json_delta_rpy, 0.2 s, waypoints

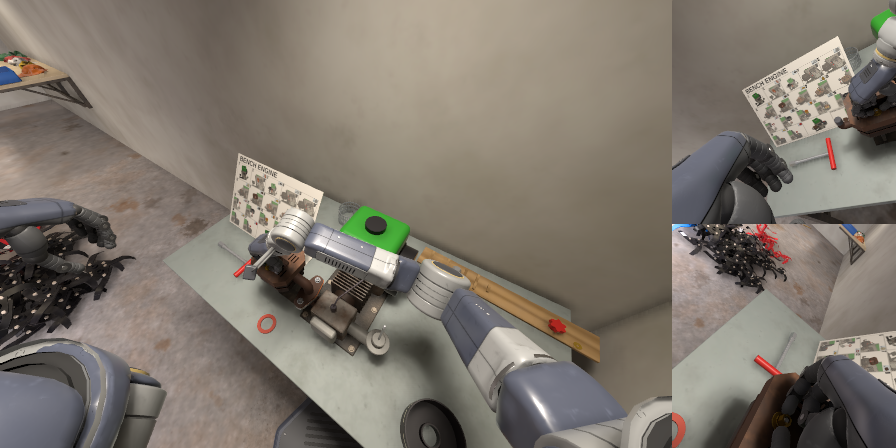R 431 218 185, -1 -1 -100, 47 88 -1, 4, tips 18 32 106, 18 60 108, 6 43 70, -9 40 63, -21 39 57. L 297 434 413, 0 0 -100, -99 17 0, 35, tips 15 -22 124, 21 -72 126, 4 -72 125, -13 -73 121, -28 -74 110. Base. Head 5 47. Camera 113 8 722, 68 5 -73, 8 -100 0

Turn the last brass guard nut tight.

{"right": {"position": {"x": 1.1, "y": 2.2, "z": 1.2}, "rotation": {"roll": 0.4, "pitch": -0.5, "yaw": 23.5}, "grip": 0.00, "thumb": {"thumb_x": -0.1, "thumb_y": 4.9, "thumb_z": -0.1}, "index": {"index_x": 0.0, "index_y": -1.0, "index_z": 0.0}, "middle": {"middle_x": 0.0, "middle_y": 0.1, "middle_z": 4.0}, "ring": {"ring_x": -0.8, "ring_y": 0.9, "ring_z": 3.2}, "little": {"little_x": 0.0, "little_y": 0.1, "little_z": 3.2}}, "left": {"position": {"x": -0.7, "y": 1.5, "z": -0.4}, "thumb": {"thumb_x": 0.2, "thumb_y": 0.4, "thumb_z": 0.8}, "index": {"index_x": 0.0, "index_y": 0.1, "index_z": 0.0}, "middle": {"middle_x": 0.0, "middle_y": 0.4, "middle_z": 0.2}, "ring": {"ring_x": 0.0, "ring_y": -0.1, "ring_z": 0.0}, "little": {"little_x": -0.6, "little_y": 0.7, "little_z": -0.2}}}
